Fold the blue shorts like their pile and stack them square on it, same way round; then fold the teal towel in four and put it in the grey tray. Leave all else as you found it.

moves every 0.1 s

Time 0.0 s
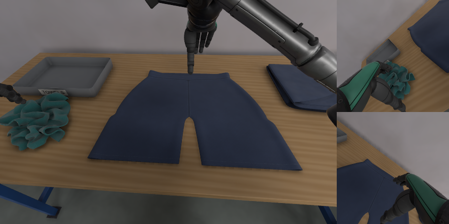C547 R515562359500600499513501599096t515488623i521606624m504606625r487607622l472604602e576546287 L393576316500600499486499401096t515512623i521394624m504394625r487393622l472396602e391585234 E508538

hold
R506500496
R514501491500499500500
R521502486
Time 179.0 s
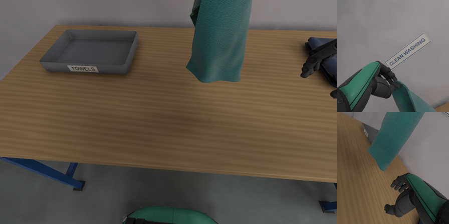C555 R581563314495600507450491586052t514514625i521580626m504581625r487581622l472583609e627529212 L522453343507571571493571430001t514459622i521442625m504443625r488448621l473446609e451492292 E505545

hold
hold
hold
hold
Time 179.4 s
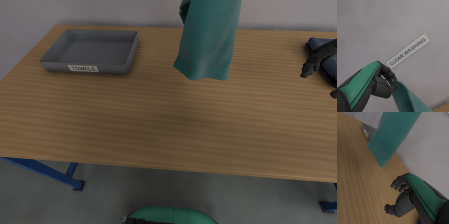C555 R581563314495600507450491586052t514514625i521580626m504581625r487581622l472583609e628529212 L522453343507571571493571430001t514459622i521442625m504443625r488448621l473446609e451492292 E505545

hold
hold
hold
hold
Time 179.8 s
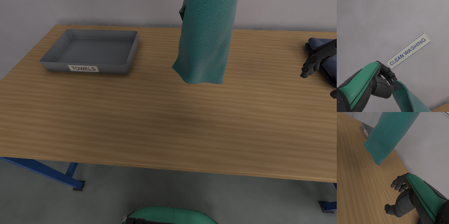C555 R582563314495600507450491586052t514514625i521580626m504581625r487581622l472583609e628529212 L522453343507570571493571430001t514459622i521442625m504443625r488448621l473446609e451492292 E505545

hold
hold
hold
hold
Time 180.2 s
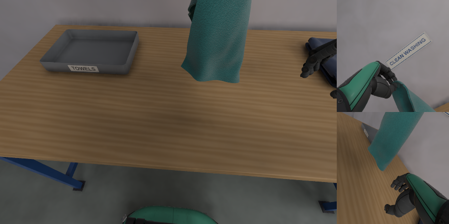C555 R581563314495600507450491586052t514514625i521580626m504581625r487581622l472583609e628529212 L522453343507571571493571430001t514459622i521442625m504443625r488448621l473446609e451492292 E505545

hold
hold
L498503502
L496508506
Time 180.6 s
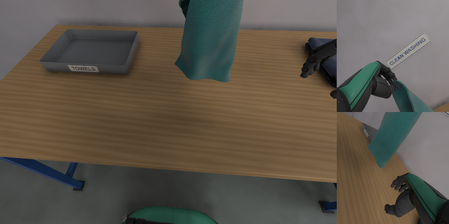C555 R581563314495600507450491586052t514514625i521580626m504581625r487581622l472583609e628529212 L522454344507570571493571430001t514459622i521442625m504443625r488448621l473446609e451492293 E505545

L494511509500499500500
L492512510
L492513510
L492514510
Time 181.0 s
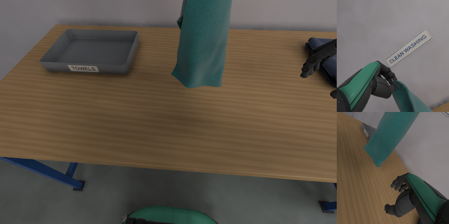C555 R581563314495600507450491586052t514514625i521580626m504581625r487581622l472583609e628529212 L518460348506570571494571430001t514459622i521442625m504443625r488448621l473446609e447496295 E505545

L492515511500499500500
L491515512
L491515512
L490516513499500500500
